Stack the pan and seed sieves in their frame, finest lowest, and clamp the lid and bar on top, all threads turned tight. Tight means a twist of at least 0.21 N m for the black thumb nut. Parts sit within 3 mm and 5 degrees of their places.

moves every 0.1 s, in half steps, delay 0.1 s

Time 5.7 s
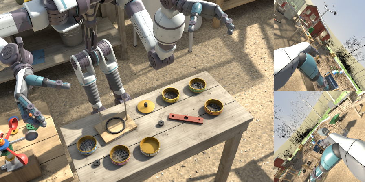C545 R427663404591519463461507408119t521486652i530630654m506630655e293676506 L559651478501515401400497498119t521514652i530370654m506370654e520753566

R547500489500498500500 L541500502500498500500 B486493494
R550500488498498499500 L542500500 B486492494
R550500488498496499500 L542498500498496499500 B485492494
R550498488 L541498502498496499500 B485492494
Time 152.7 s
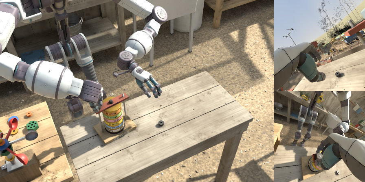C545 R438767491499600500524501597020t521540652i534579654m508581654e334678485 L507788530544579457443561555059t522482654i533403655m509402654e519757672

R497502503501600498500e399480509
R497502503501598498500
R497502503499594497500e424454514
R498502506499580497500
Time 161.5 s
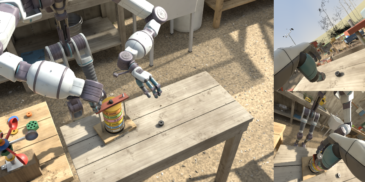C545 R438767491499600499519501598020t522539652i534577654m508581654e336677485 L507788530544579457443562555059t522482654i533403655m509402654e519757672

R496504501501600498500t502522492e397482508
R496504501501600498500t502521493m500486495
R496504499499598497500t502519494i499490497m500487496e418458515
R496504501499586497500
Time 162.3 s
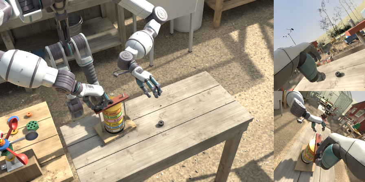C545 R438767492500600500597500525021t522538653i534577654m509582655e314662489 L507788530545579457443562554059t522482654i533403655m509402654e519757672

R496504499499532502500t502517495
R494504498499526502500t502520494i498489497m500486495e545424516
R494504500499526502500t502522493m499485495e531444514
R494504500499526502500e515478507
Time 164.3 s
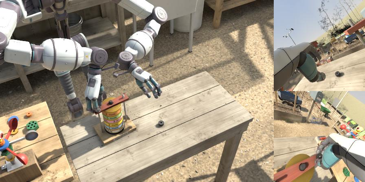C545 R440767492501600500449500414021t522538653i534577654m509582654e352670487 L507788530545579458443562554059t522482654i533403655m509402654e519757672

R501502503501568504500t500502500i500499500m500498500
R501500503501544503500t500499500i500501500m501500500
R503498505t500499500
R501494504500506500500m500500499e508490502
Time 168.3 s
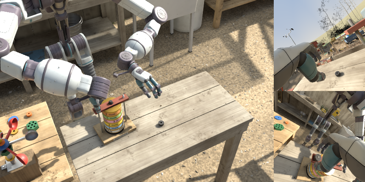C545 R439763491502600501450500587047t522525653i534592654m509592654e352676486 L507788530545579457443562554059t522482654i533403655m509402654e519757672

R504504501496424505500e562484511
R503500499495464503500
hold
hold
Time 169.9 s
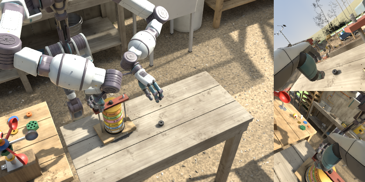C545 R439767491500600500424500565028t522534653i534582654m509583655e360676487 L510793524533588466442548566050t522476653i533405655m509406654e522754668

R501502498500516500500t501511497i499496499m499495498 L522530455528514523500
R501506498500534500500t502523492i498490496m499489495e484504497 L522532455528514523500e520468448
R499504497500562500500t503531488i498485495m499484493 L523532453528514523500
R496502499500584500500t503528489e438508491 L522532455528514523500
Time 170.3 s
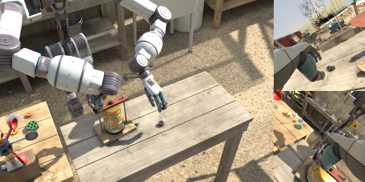C545 R439767491500600499442500581021t522540651i534580654m509583654e356677487 L513801515516597483443523579050t522477653i533406655m509407654e526748657

R496502501501596498500t503530488i498483495m499481493 L519530460526514523500
R496502501501600498500e406504492 L518524464521512519500
R496502501501600498500 L514518475515508513500
R496502501501600498500e396492499 L507512483508506509500
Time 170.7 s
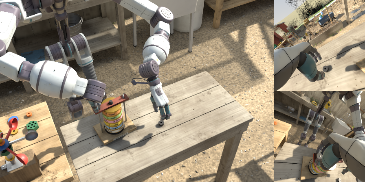C545 R438767491499600499507501600020t522540652i534579654m509582654e339678485 L516806509502600498449502586050t522477653i533406655m509407654e527745646

R495502503501600498500 L504504493503502505500
R495502503501600498500e399480509
R497502503501598498500
R497502503501594498500e426454515
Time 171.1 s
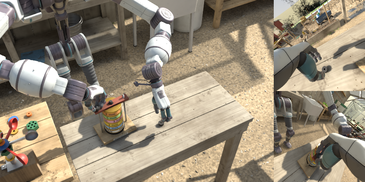C545 R437767491499600500570501571020t522539652i534579654m508582654e320673487 L516807508500600500450500587050t522477653i533406655m509407654e527744645

R497502503501582498500
R497502503499568497500
R497502503498560499500e500418515
R499502504500552500500
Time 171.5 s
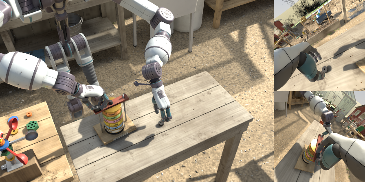C545 R437767492500600500596500527020t522539652i534579654m508582654e314660490 L516807508500600500450500586050t522477653i533406655m509407654e527744645

R499502504500538500500
R497502501500528500500
R497502501499526502500e545426516
R495502503499526502500e534448513
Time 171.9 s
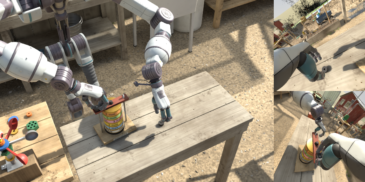C545 R438767492500600501600500503020t522539652i534579654m508582654e321644492 L516807508500600500450500586050t522477653i533406655m509407654e527744645

R497504503499524502500t503529489i497485495e507484504
R496504505499524502500
R497502503499526502500e455556488
R497504503500536500500
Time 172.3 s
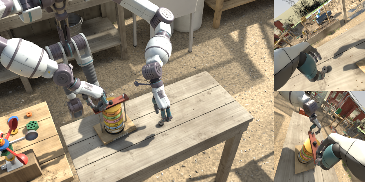C545 R438767492500600500599500487020t521539652i534578654m508582654e321644493 L516807508500600499450500586050t522477653i533406655m509407654e527744645

R497504503500550500500t503528489i498487495m500483493
R499502504497562501500
R499504504497574501500e504556489
R501504504499586502500
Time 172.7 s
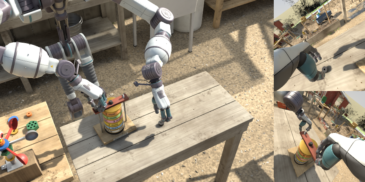C545 R438767492500600500584500445020t521540652i534579653m509583654e313662490 L516807508500600500450500586050t522477653i533406655m509407654e527744645

R503504503499596502500t504530488i497485495m499481492e568528483
R501504503499600502500
R501504503497600503500e605516486
R501504503499600504500
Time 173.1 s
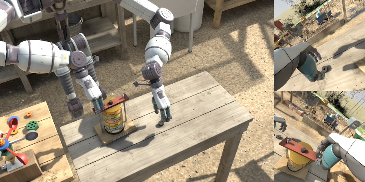C545 R439767492501600501530500404020t522539652i534579653m509582654e328667486 L516807508500600500450500586050t522477653i533406655m509407654e527745645

R504504501499600504500e612518497
R502504501499600504500e610510503
R502502501499598504500e603510507
R503504499501598504500t503529489m499483493
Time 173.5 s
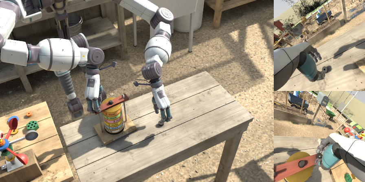C545 R439767492502600500460501408020t522539652i534579653m509582653e348670486 L516807508500600499450500586050t522477653i533406655m509407654e527744645

R503502499501584504500t501514496i499493498m500491497e565530505
R502500501501562504500t500499500i500501500m500499500
R502498501499536502500m500501500
R501496503i500501500
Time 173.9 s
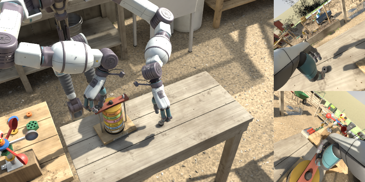C545 R439767492501600500423500436024t522537652i534580654m509584654e357674487 L516807508500600500450500586050t522477653i533406655m509407654e527744645

R499490502t501500500e506488502
R500480500t500499500i500501500m500500499e505472504
R499478502500474500500t500494500i500505500m500504499e491462501
R499488504500434500500t500488500i499510500m500509500e466462500
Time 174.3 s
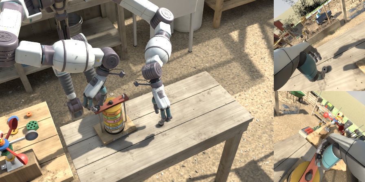C545 R440764492501600500427500432027t522536652i535582654m509585653e357670488 L516807508500600499450500586050t522477653i533406655m509407654e527744645

R494500505502406501500t500489501i499509501m500508501e440466496
R495498503500396500500m500504501
R492502504501394498500t499497501m500500501e405474496
R494502505501394498500
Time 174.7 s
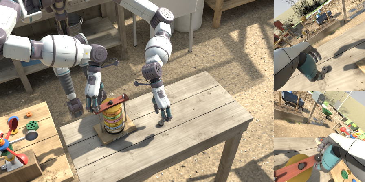C545 R439764493499600500488500401046t522525653i534591655m509593654e343663487 L516807508500600499450500586050t522477653i533406655m509407654e527744645

R495498503501394498500t500499500m500499500e384482504
R496498501501394496500e381486512
R494498500503396497500
R494500500503398497500e403488516
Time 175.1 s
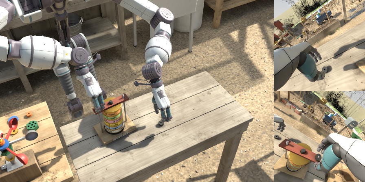C545 R439764493499600499552500414047t522524653i534591655m509592654e327660488 L516807508500600499450500586050t522477653i533406655m509407654e527744645

R494502498503408497500
R497498495503422497500e462466514
R499498497503434497500e496452513
R499500497503440497500
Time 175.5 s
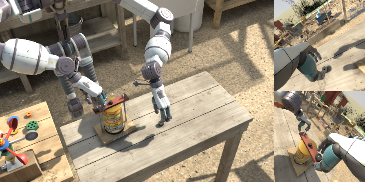C545 R437764493499600500594501466047t522524653i534591655m509592654e313653491 L516807508500600500450500586050t522477653i533406655m509407654e527744645

R501498496501454498500
R501498496501466498500
R499500496502472501500
R500498494500474500500e504500499
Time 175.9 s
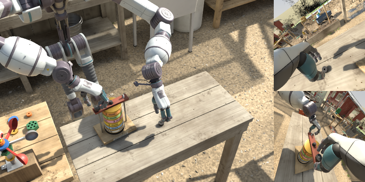C545 R437764492500600500600500494047t522524653i534591655m509592654e320641494 L516807508500600500450500586050t522477653i533406655m509407654e527744645

R501500496500472500500
R498504499502472501500
R497500497501472498500
R499498497501462498500
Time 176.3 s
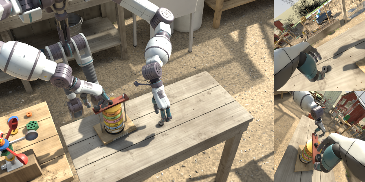C545 R437764492500600500599500513047t522524653i534591655m509592654e314653491 L516807508500600499450500586050t522477653i533406655m509407654e527744645

R501500498500450500500
R501500498500442500500
R501500496500436500500e519564487
R501502496502424501500e544554486
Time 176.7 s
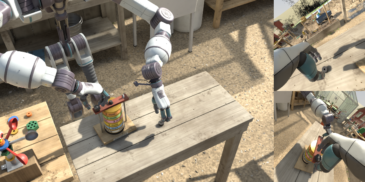C545 R437763491500600499586500550047t522524653i534591655m509592654e312669489 L516807508500600499450500586050t522477653i533406655m509407654e527744645

R504502495502410501500e569544486
R506502495500400500500
R505504497500396500500e604524488
R504504499499396502500
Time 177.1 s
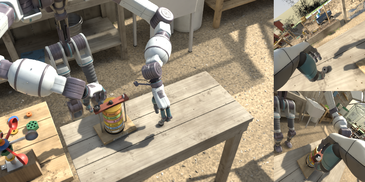C545 R437764491502600500535499594047t522524653i534591655m509592654e328678486 L516807508500600500450500586050t522477653i533406655m509407654e527744645

R505500497499396504500e616500496
R505502497497394503500
R507502498497394503500e611480507
R507500498497394503500e603468513
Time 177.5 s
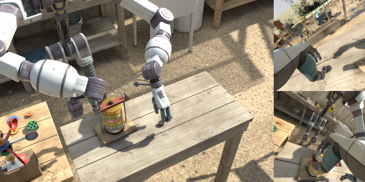C545 R438764491502600501462499593047t522524653i534591655m509592654e349678486 L516807508500600500450500586050t522477653i533406655m509407654e527745645

R506498500497402503500
R502500501497436503500
Re524488505
hold
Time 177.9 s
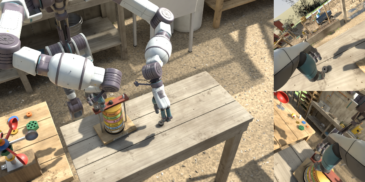C545 R439764491500600501424499565047t522524653i534591655m509592654e359675487 L516807508500600500450500586050t522477653i533406655m509407654e527744645

hold
hold
hold
R503500499 L502500501
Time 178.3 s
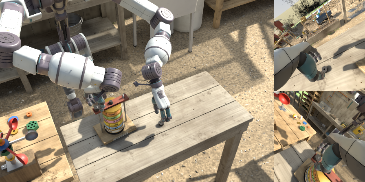C545 R439764491500600501424500565047t522524653i534591655m509592654e360674488 L516807508500600500450500586050t522477653i533406655m509407654e527744645

hold
hold
hold
hold
hold
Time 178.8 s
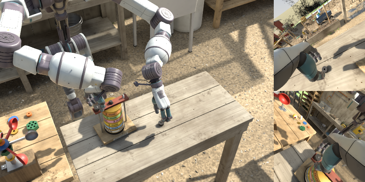C545 R439764491500600500424500565047t522524653i534591655m509592654e360674488 L516807508500600499450500586050t522477653i533406655m509407654e527744645

R499508502t500503500i500496500m500496500 L502502501
R499514502t500507500i500492500m500493500
R500516500500498500500t500510500i500490500m500490500
R501510498t500511500i500494500m500490500
R500506500t500508500i500494500m500495500 L500498500
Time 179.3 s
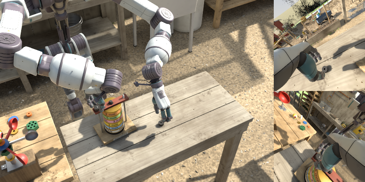C545 R439766491500600500424500565031t522532653i534583655m509584655e360675488 L516807508500600499450500586050t522477653i533406655m509407654e527744645

R500502500500504500500t500502501i500496500m500501500
R501504498500516500500t500498500i500499500m500498499
R499506497500534500500t501511497i499494498m499492497
R499504497498562499500t502523492i498488496m499486495e459508491
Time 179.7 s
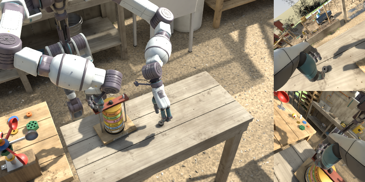C545 R439767491500600500429499570026t522535653i534580655m509583655e358677487 L516807508500600499450500586050t522477653i533406655m509407654e527744645

R496502499498586499500t503532488i498483494m499482493e436506491
R496500499500600500500t503531488m499482493e417506491
R494500498501604498500t503532488i497483494m499482493e404504493
R494500500501604498500t503531488
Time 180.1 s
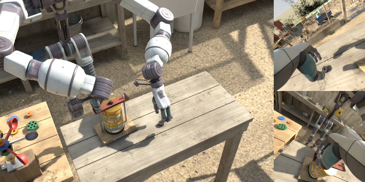C545 R438767491499600499482500598020t522539652i534578654m508580654e344678486 L517807508500600499450500586050t522477653i533406655m509407654e527744645

R495500503501602498500t503529489i497484495m500483494e389494499
R495500503501602498500t503527490i498486495m500484494e392484504
R495500503501602498500t503525491i498487496m500486495
R495500503501598498500t502523492i498488496m500487495e408468513
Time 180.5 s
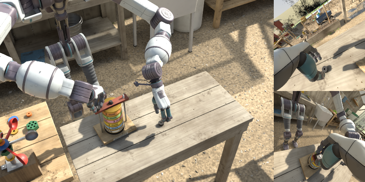C545 R438767491499600500552501585020t521538653i534578654m509580654e323675486 L516807508500600500450500586050t522477653i533406655m509407654e527744645

R495500503499592497500t502520494i498490497m500488496
R497500503499580497500t502519494e454440515
R496500505501566498500t502518494i498490497m499488496
R497502503501556498500i498491497e504420514
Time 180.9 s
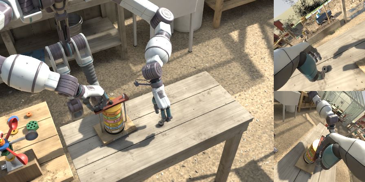C545 R438767492499600500592501539021t521538653i534578654m509581654e314664489 L516807508500600499450500586050t522477653i533406655m509407654e527744645

R497502503500552500500
R496500505498542499500t503521493i498489497m500487495
R495500503499532502500t503525491i498486496m500485494e550408520
R495500503499526502500t503527491m500484494e531444514
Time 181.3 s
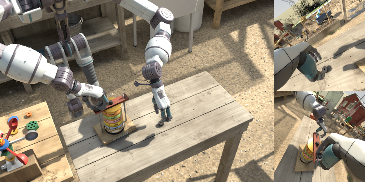C545 R438767492501600500600499507021t521538652i533578654m509581654e321645492 L516807508500600500450500586050t522477653i533406655m509407654e527744645

R495502503499526502500t503526491e513476506
R496502507500526500500t503525491m499485494
R496502505500526500500t503523492i498488496
R496502505499526502500t504522493i498489497m499486495e454566488 L498496499501500498500
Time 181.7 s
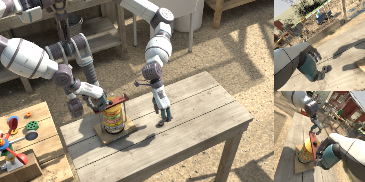C545 R438767492500600500599500488020t521538652i534578654m509581654e319646492 L516808508500600500450500586050t522477653i533406655m509407654e527745645

R497502503499526502500m500487495
R497502503499540502500t503521493 L500500500
R499502504499558502500t502520493i498489496
R499502504500572500500t502519494e499558489
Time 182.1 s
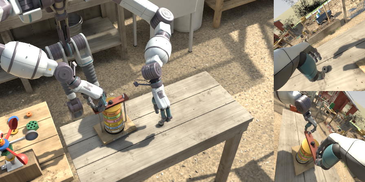C545 R438767492500600500593500464021t521538652i534578655m509581654e313659490 L516807508500600500450500586050t522477653i533406655m509407654e527744645

R501502504500584500500
R503502505497596501500t503521493e564528484 L500500500
R503502505497602503500t503523492i498488496m500486495e593518483 L500512500
R503502503499602504500t502524492i498487496e609514487 L500522500t500499500i500501500m500501500
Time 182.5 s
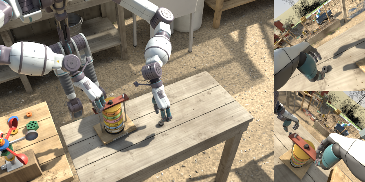C545 R438767492501600501555500416021t522538652i534578654m509580654e323666487 L516807508500600500450500586050t522477653i533406655m509407654e526744645

R504502501499602504500t502525492e614518491 L499542502t499500500
R506500502499604504500m499485494e614520496 L500550500t500491499i500504499m500504499
R506502502499604504500 L499554502t500499500i500501500m500501500
R506502500499602504500t503524492m499486495e597532503 L500542500
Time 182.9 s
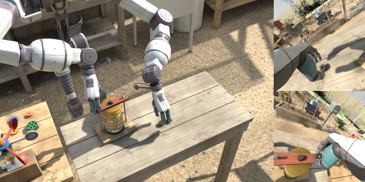C545 R439767492501600501485501401020t521538653i534578654m509580654e343671486 L516816508500600500450500587044t521473653i533409654m509409654e524748644

R504502499499602504500t503522493i498489497 L502530501t501488498i500506500m500506499
R504502499499596504500m500487495e581506510 L499522502t500500501i500501500m500501500
R504502499499562504500t503521493e558486509 Lt500497500i500502500m500502500
R504500499499524502500 L500504500t500506501i500499500m500498501
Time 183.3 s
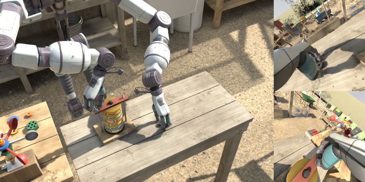C545 R439767492501600500426500433021t521538653i534578654m509580654e358673487 L516822508500600500450500586036t522468653i533411654m509412654e523750644

R504502501t503520494i498489497 Lt500506501
Lt499507501
Rt502515496i499492498m500490497 Lt500502501i500501500m500501500
R504500501t500505499i499497499m500497499 L503504499t500497500i500504500m500505500
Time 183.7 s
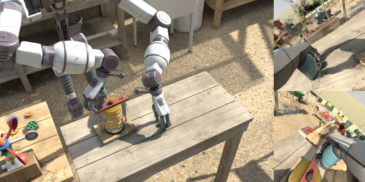C545 R439767492500600500423500437021t521538653i534578655m509581654e358673487 L516821508500600500450500586040t521471653i533411654m509411654e523750644

R504498501t500499500i500501500m500501500 L504502499t500493500i500508500m500509500
R504498501 L504502499500500500500t500496500i500510500m500511500
R504498501t500499500 Lt500495500i500504500m500505500
R504496501t500499500i500500499m500500499 Lt500496500i500504500m500504500
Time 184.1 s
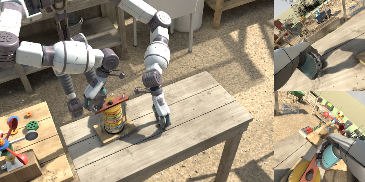C545 R439767492500600500423500437025t521537653i534581655m509583655e358673487 L517821508500600500450500586027t522468653i533420654m509420655e523750644

R502494501t500497500i500502500m500502500 Lt500493499m500502499
R502486501t500493500i499507499m500506499 L503492499t502479494i499509497m499509496
R502474501t500490500i499512499m500510499 L501478498t503466488i498515495m499515493
R497454501499498502500t500489501i499511500m500510500e494458505 L498450499t503465487i498517494m499516493
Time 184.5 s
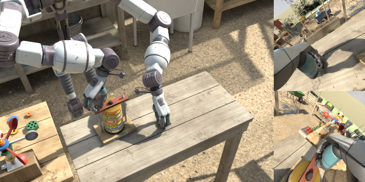C545 R440765492500600500423500436033t521532653i534585654m509587654e358671487 L517820508500600500450500586023t522465653i534421654m509422654e524749644

R489442501497494501500i500506500m500505500e495426509 L496428501500502500500t503465487i497519494m499518493
R469462505491484503500t500496500m500500501e489432509 L489404501500504500500e527460502
R451502508484474505500 L482398505500508500500t503466487e527458500
R443528510481468507500m500499500 L472394502500512500500t502468488i498517494m499515493e525458499
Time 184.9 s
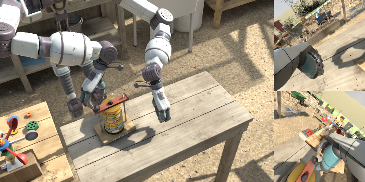C545 R435757493499600495428496431050t521523653i533593654m509594655e355660489 L515805508500600500451500587021t523464653i533421654m509423654e528742645

R441532507481468507500i500500501 L465396500502516501500t501472490i498515495m499513495
R443532508481470509500e476508495 L451400502501520503500t501475492i498513496m500511496
R443532510479470508500e475518494 L442406505501524503500t500477493m500510496
R443532510479468506500e475516494 L433412507502530501500t500479494i499512497
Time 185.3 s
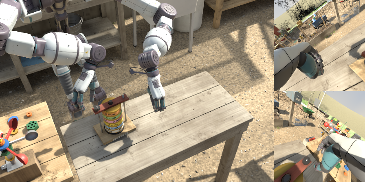C545 R424763493496598480446481418050t521523653i533593655m509593654e350661488 L507784509500600499463501593022t523464653i533421655m509423654e532735645

R443532510479468506500e480508496 L425418506500534500500t500480494i499511497m500509496
R441536509481470507500e476518495 L415432510502536501500t500481494
R441532507481470507500e459542491 L414436509501538503500t499482495i498510497m500508497
R441534507481470507500e440562490 L410442508501538503500i498509497
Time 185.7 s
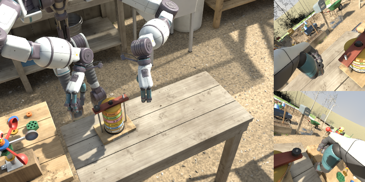C545 R412769494498594465467467412050t521523653i533593655m509593654e344665487 L491768511501600500486500599022t523465653i534421655m509423654e534729642

R439538508481468507500e433574492 L410452508501538503500t500481494i498510496
R441534507479468506500e428568497 L417454506500536500500t500480494i498510497m499509496
R441536509479468506500e427564500 L429462507502530501500t501479494
R448538507479470506500e434556503 L448472505501522503500t501476492i498512496m499511495
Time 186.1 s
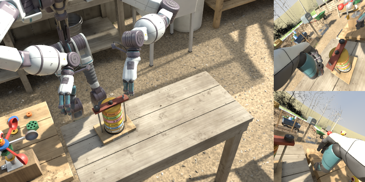C545 R400776495502588453489453412050t521523653i533593655m509593654e329679486 L474758513501600500512500599022t522465653i534421654m509423654e534726636

R454542507481470507500e444550506 L470484501501514503500t501474492i498513496m499512495
R472546504482472505500e452552506 L489494501
R485544502484476504500e456556507 Lt501474491i498514496
R495534503489482503500e467546506 L500500500
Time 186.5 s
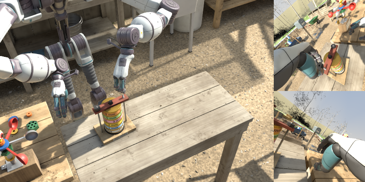C545 R392784496509581442509441419050t521523653i533593655m509593654e319690487 L468754514500600500520500598022t522464653i533421654m508423654e534724634

R497524501494488500500e475530505
Re486512504
R500504500500498500500 Lt501476492
hold
